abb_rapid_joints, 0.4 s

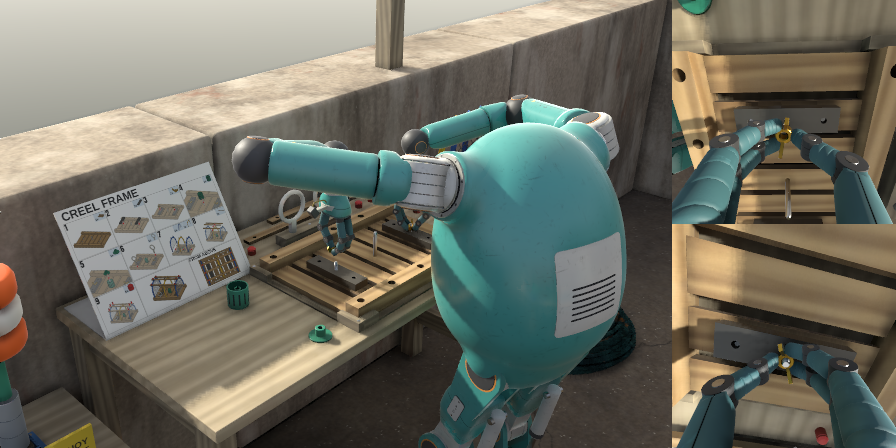R joints 87 38 -81 99 82 -80 49, 425 -41 54, 0 0 -100, 86 52 0, 7, tips 0 -13 145, 12 9 146, -12 12 146. L joints 85 80 -84 130 -92 74 80, 344 247 102, -1 0 -100, 98 19 -1, 8, tips 0 15 145, 12 -10 147, -12 -9 146. Torso joints 478. Base. Camera -1040 1063 955, 77 -46 -44, -51 -86 0
T_ROB_R: MoveAbsJ [86.9,38.0,-80.7,99.3,82.3,-79.7,48.7], vmax, fine, tool0;
T_ROB_R: g_MoveTo 6.8;
T_ROB_R: Set_thumb [0.0,-13.4,145.0];
T_ROB_R: Set_index [11.5,8.7,146.1];
T_ROB_R: Set_middle [-11.5,12.2,145.9];
T_ROB_L: MoveAbsJ [85.4,79.9,-83.9,129.9,-92.1,73.8,79.9], vmax, fine, tool0;
T_ROB_L: g_MoveTo 7.7;
T_ROB_L: Set_thumb [0.0,15.3,145.1];
T_ROB_L: Set_index [11.5,-9.8,146.6];
T_ROB_L: Set_middle [-11.5,-9.4,146.3];
Set_torso [477.5];
Set_base [0.0,0.0,0.0];

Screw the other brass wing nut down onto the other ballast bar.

T_ROB_R: MoveAbsJ [86.8,38.1,-80.8,99.4,82.3,-79.7,48.4], vmax, fine, tool0;
T_ROB_R: g_MoveTo 0.0;
T_ROB_R: Set_thumb [0.0,0.8,138.8];
T_ROB_R: Set_index [11.5,-2.3,141.4];
T_ROB_R: Set_middle [-11.5,-1.1,140.4];
T_ROB_L: MoveAbsJ [84.7,78.1,-84.1,128.8,-93.4,73.3,80.6], vmax, fine, tool0;
T_ROB_L: g_MoveTo 0.0;
T_ROB_L: Set_thumb [0.0,0.1,138.5];
T_ROB_L: Set_index [11.5,2.2,141.6];
T_ROB_L: Set_middle [-11.5,2.3,141.4];
